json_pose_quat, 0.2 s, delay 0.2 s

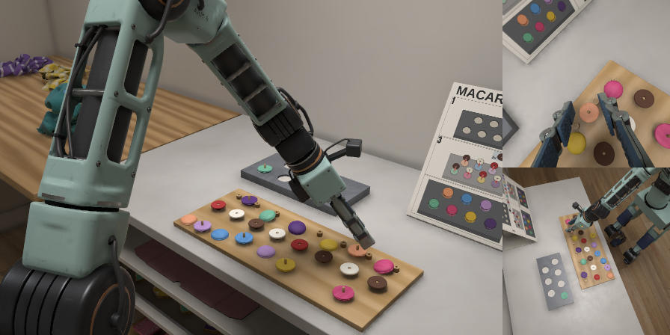R 576 -145 868, 34 -43 -83, -79 -61 -1, 43. Camera -259 -383 1421, 78 43 -44, 47 -88 -3
{"arm": {"position": [0.576, -0.145, 0.868], "rotation": [0.124, 0.858, -0.425, 0.260], "gripper": 0.043}}

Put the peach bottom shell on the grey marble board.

{"arm": {"position": [0.577, -0.144, 0.862], "rotation": [0.125, 0.857, -0.429, 0.259]}}
